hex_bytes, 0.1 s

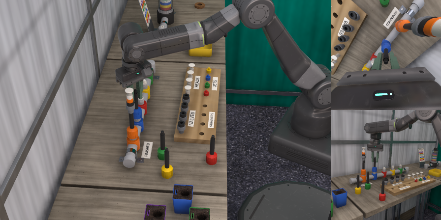R -112 912 1218, 0 100 0, -79 0 -61, 22. Base. Camera 1063, -1 62 78, 100 1 0

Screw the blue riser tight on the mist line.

800800800803800556CDA800800800
